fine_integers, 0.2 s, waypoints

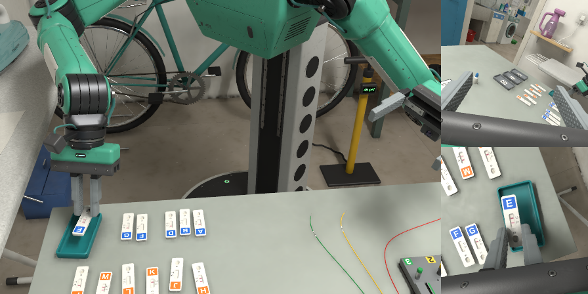R 669 145 852, 29 20 -93, 61 -79 2, 19. L 341 558 1041, 98 -16 -7, -14 -97 20, 110. Camera 965 767 1437, -59 -57 -57, -69 72 0
66943,14550,85244,-28354,-9648,-5322,1904,34083,55756,104053,21326,448,19521,11000

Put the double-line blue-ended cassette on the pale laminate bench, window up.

66066,15359,85695,-28302,-9596,-5290,1555,34052,55731,104067,21330,433,19533,11000
